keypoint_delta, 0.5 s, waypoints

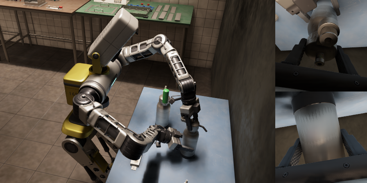R 290 971 936, 90 42 9, -10 0 100, 77. L 292 838 937, 26 95 -17, 57 0 82, 60. Base. Camera 1050, 2 57 82, 100 -3 0

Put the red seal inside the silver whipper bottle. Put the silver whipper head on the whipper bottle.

R500500500499500510500500490 L498501496490499507519499514 B500500500
